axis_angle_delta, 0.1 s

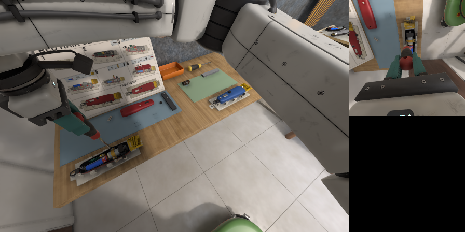R 749 295 1060, 0 -1 -100, -99 -14 0, 31. Base. Head -28 54. Camera 506 161 1304, 51 -27 -81, -47 -88 0

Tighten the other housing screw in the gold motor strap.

position: 0.1 -0.1 -0.3; rotation: 0.00 0.00 -1.00 30.3; gripper: 2.1
base: 0.0 0.0 0.0
